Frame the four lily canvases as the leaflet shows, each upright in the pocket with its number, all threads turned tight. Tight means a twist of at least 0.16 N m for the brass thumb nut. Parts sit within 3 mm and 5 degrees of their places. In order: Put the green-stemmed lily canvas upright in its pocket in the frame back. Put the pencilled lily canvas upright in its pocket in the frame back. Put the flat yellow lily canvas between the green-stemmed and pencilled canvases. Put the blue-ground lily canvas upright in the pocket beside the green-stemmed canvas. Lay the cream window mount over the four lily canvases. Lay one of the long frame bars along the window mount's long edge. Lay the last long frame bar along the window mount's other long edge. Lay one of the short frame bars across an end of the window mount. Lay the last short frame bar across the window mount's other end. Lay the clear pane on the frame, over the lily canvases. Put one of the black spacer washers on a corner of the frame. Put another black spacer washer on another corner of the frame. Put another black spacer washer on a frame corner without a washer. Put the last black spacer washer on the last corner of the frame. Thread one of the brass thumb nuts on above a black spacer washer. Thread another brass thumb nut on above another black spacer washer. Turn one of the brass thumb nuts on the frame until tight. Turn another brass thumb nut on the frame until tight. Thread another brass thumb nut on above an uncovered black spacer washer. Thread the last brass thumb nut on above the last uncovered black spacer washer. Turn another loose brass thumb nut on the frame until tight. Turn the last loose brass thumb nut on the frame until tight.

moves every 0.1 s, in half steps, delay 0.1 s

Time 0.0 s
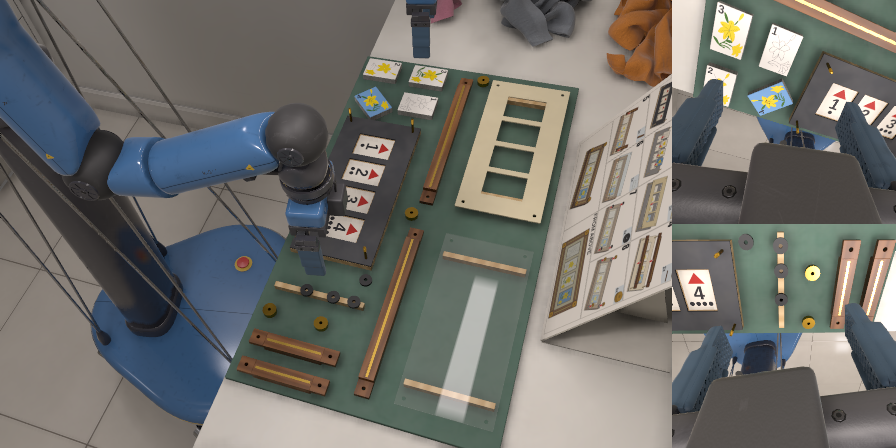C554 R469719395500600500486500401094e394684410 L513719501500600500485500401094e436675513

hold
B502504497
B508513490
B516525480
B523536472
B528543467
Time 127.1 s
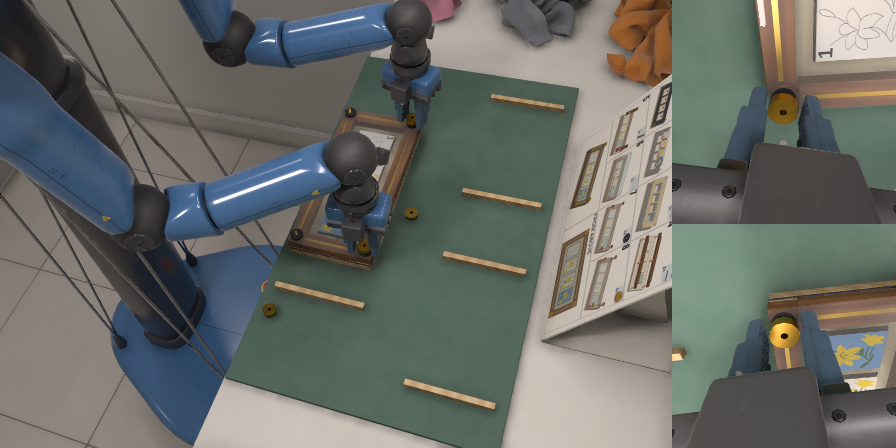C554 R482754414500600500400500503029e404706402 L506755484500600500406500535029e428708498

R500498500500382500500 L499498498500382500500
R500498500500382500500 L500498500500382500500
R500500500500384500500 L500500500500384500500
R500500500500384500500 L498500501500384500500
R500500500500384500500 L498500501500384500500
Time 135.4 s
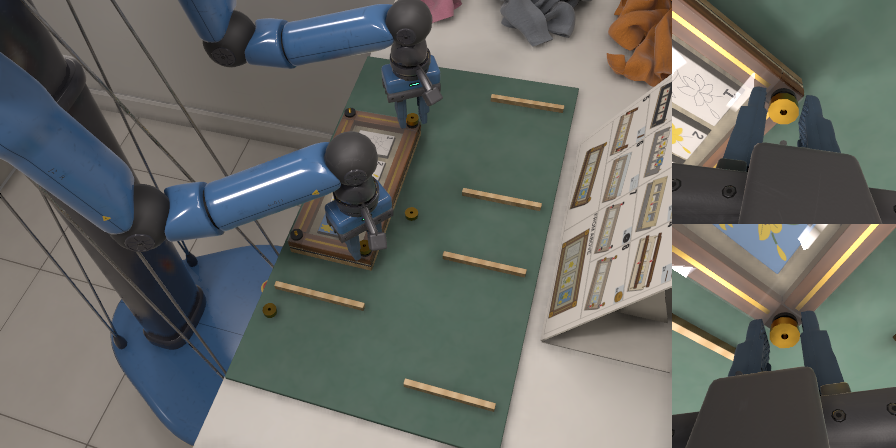C554 R482754414500600500574500568029e404706402 L506755484500600500591500540029e428708498

R500500500500432500500 L500500500500434500500
L500500500500478500500
hold
R500498500500500500500
hold
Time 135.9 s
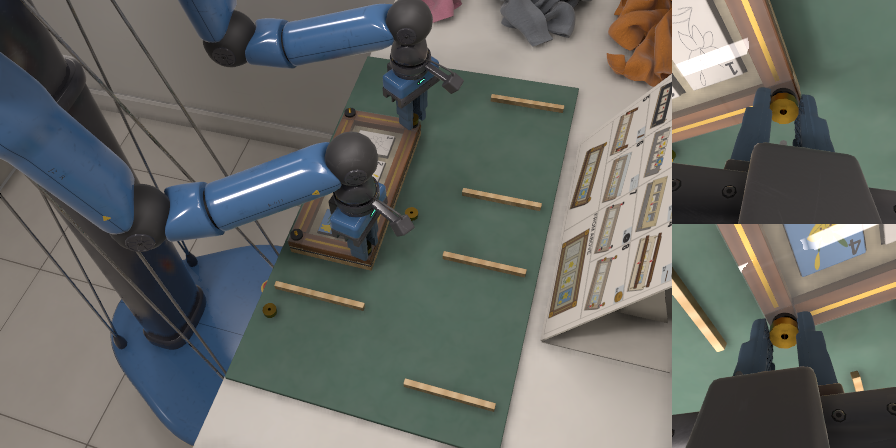C554 R482755414500600500550500587023e404706402 L506755484500600500576500566022e429708498

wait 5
R499496498
hold
hold
R500496500500550500500 L498500501499548498500
R500496500500600500500 L498500501499598498500
R500496500500616500500 L500500500500616500500
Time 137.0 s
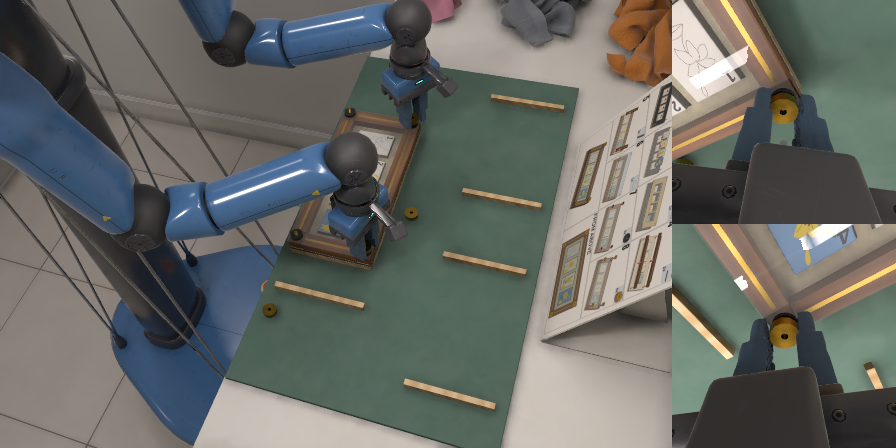C554 R482755414500600500578500562023e404706402 L506755484500600499594500534022e428708498

R499496498500616500500 L500500500500616500500
R499496498500616500500 L500500500500616500500
R499496498500616500500 L500500500500618500500
R499496498500616500500 L500500500500616500500
R499496498500618500500 L500500500500616500500
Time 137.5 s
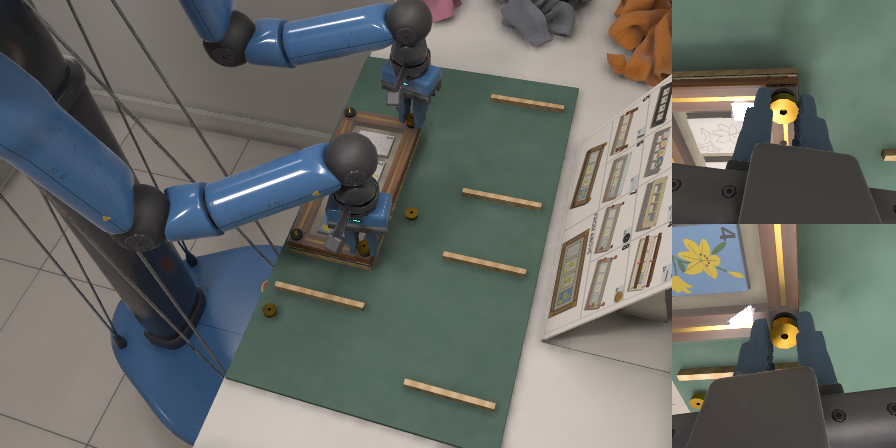C554 R482755414500600500591500458023e404706402 L506755484500600500572500430022e428708498

R499496498498618501500 L500500500499618498500
R499496498498616501500 L500500500499618498500
R500496500500616500500 L500500500500616500500
R500496500500618500500 L500500500500616500500
R499496498500616500500 L500500500500616500500
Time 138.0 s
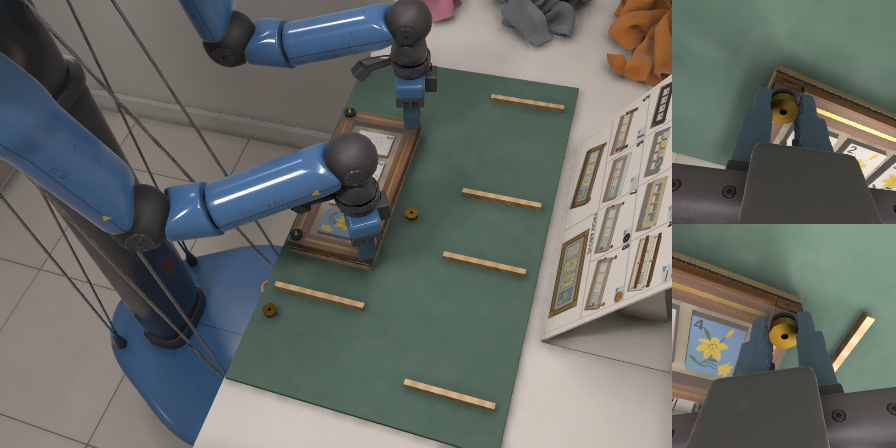C554 R482755414500600500501500400023e404706402 L506755484500600500468500405022e428708498

R499496498500616500500 L500500500500616500500
R499496498500618500500 L500498500500618500500
R500496500500618500500 L500498500500618500500
R500496500498618501500 L500498500500616500500
R500498500500616500500 L500498500500616500500
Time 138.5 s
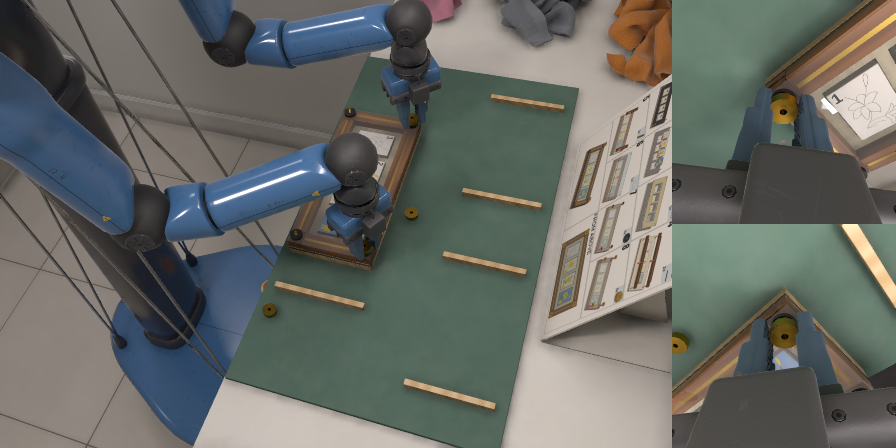C554 R482754414500600500410500456022e404706402 L506755484500600500401500486021e428708498

R500498500500616500500 L500498500500618500500
R500498500500618500500 L500498500500620500500
R500498500500620500500 L500498500498620501500
R500498500500612500500 L500500500498610501500
R500498500500570500500 L500500500499568498500
